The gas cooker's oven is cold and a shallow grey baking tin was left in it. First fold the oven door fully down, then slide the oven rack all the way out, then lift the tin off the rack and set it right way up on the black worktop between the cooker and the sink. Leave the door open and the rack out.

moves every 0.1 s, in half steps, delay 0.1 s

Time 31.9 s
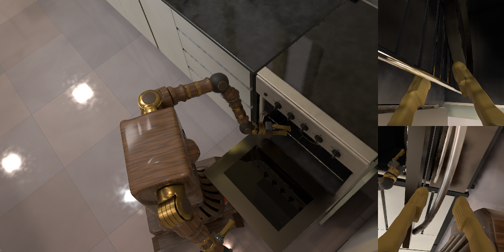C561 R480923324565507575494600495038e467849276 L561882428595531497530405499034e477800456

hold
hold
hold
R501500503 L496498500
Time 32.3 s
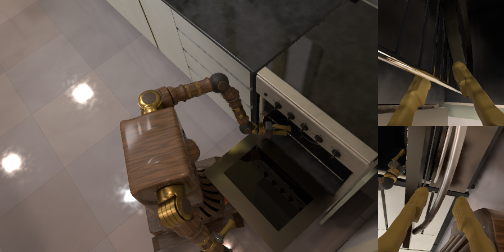C561 R480923324565507575494600495038e467849276 L561882428595531497531405499034e477799456

hold
hold
hold
hold
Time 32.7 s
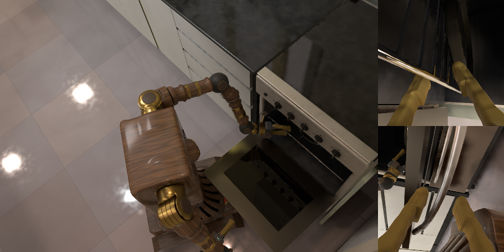C561 R480924324565507575494600495038e467849276 L560882428595531497530405499034e477799457

L498498499500500500466
hold
hold
L496498498
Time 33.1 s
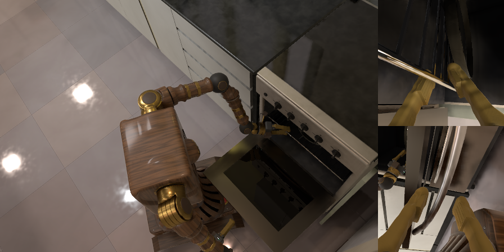C561 R480924324565507575494600495038e467849276 L561882428595530497530405499008e477800456

hold
hold
L493498496
L488498492
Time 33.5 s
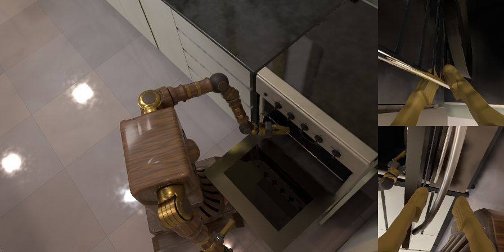C561 R480924324565507575494600495038e467849276 L561882428595530497530405499008e477800456

L480498486
L472498480
L461498470
L445500458
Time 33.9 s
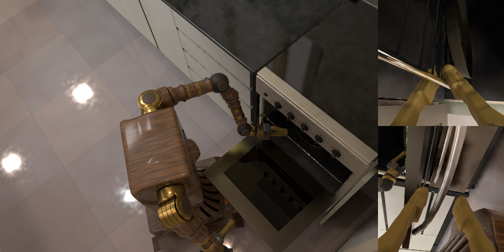C561 R480924324565507575494600495038e467849276 L557882425595530497530405499008e477800456

L429500445
L416500435
L408500429
L404500427
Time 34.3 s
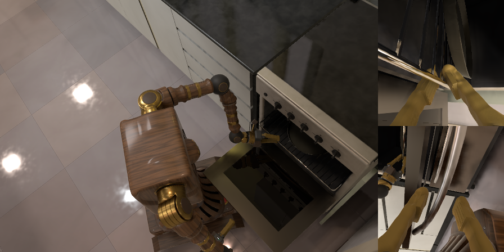C561 R480924324565507575494600495038e467849276 L543882414596529497529404499008e478801454

L403500426
L404500427
L404500427e506528456
L403500424
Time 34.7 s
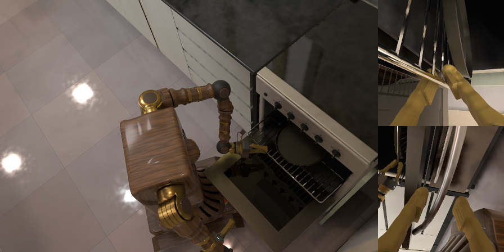C561 R480924324565507575494600495038e467849276 L529882402596529497529404499008e479804449

L406500428
L413502433
L425502444
L440502455
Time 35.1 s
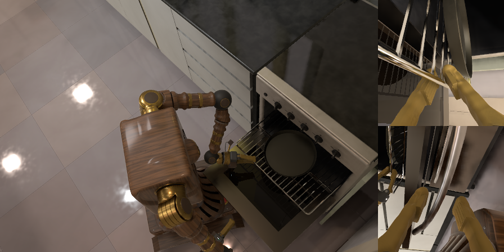C561 R480924324565507575494600495038e467849276 L513882390596529498529404499008e479811440

L456502467
L468502475
L474502481
L477502484
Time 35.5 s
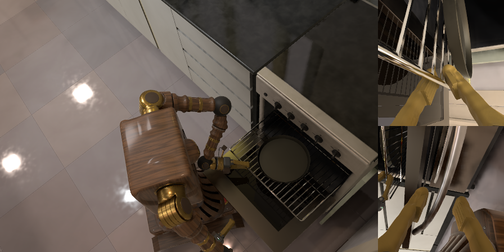C561 R480924324565507575494600495038e467849276 L506882384596529498529404499008e478815435

L478502485
L477502484
hold
hold
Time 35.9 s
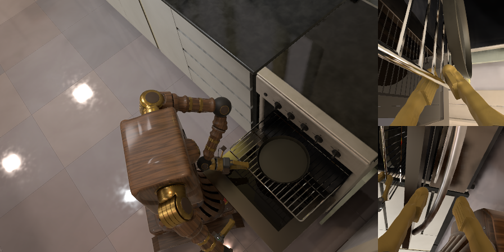C561 R480924324565507575494600495038e467849276 L506882384596529498528404499008e478816434

L478502485500502504517
L477500487499502506500
L476494499500500509500
L471486506500502518500
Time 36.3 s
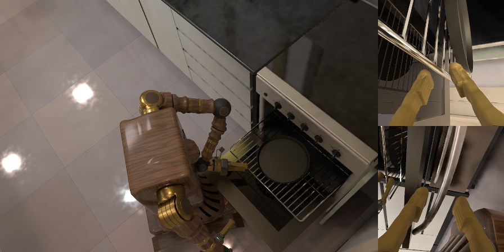C561 R480924324565507575494600495038e467849276 L503882382595531497531405499025e478817433

L466474506501502530500
L471462504501504538500
L485456504503504544500
L500456504502506546500
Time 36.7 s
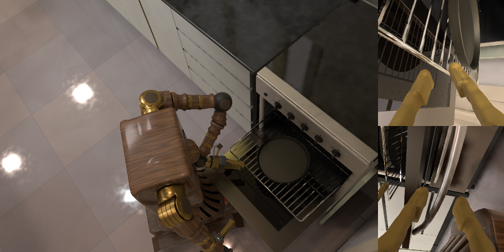C561 R480924324565507575494600495038e467849276 L498877383588548496548412498025e479811437

L515462510504506546500
L525470512504506546500
L531478515504506546500
L534484517504504546500
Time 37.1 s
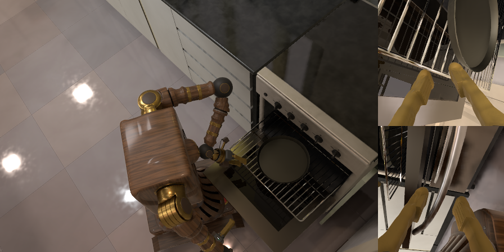C561 R480924324565507575494600495038e467849276 L501871385571570495570429493025e481795447

L537488520504504546500
L540488522504506546500
L544488524504506546500
L549488524505506545500
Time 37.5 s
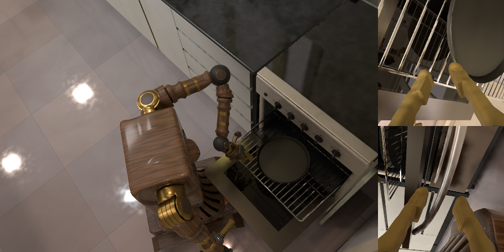C561 R480924324565507575494600495038e467849276 L508869389548587495587451489025e480781453

L548486521502506532500
L542488518501504521500
L527492513
hold
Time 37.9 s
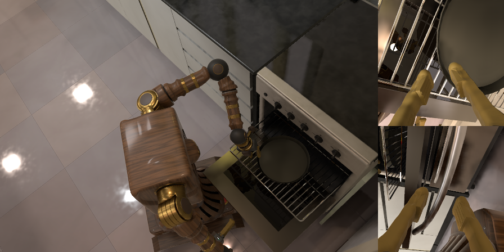C561 R480924324565507575494600495038e467849276 L517867393531595495594469486025e478772455

hold
hold
hold
hold
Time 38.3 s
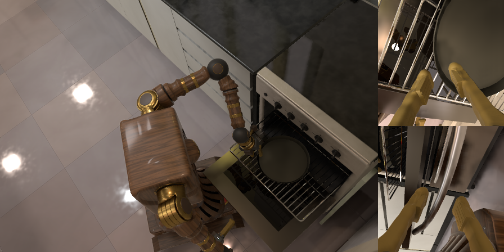C561 R480924324565507575494600495038e467849276 L517867393531595495594469486025e478772455

L496500500
L493502501
hold
L496500500
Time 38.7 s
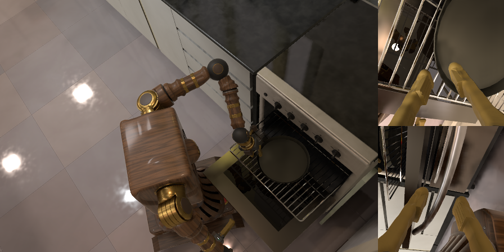C561 R480924324565507575494600495038e467849276 L517867393531595495594469486025e478772455

hold
hold
L501514498501500503495
L505530498501500507500
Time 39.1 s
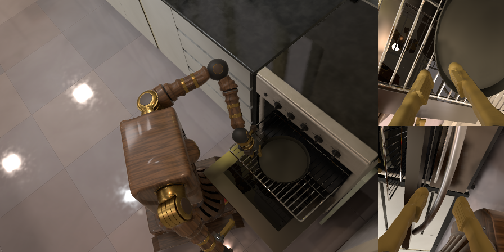C561 R480924324565507575494600495038e467849276 L517868393531595495594469486025e478773455

L508544497e511550487
L510546498501500507500
L507542499
L507534499
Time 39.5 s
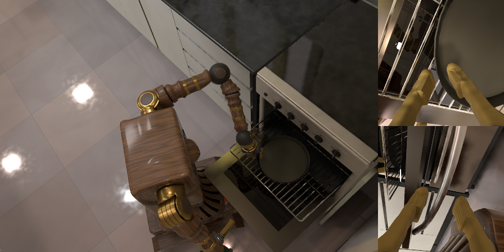C561 R480924324565507575494600495038e467849276 L519876393526597496595474485020e480779452

L503522499
hold
hold
hold
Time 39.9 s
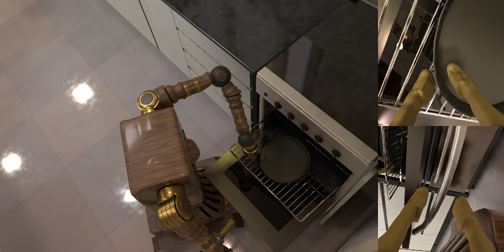C561 R480923324565507575494600495038e467849276 L520878393526597496595474485020e480781452

L498502499500500500480
hold
hold
hold
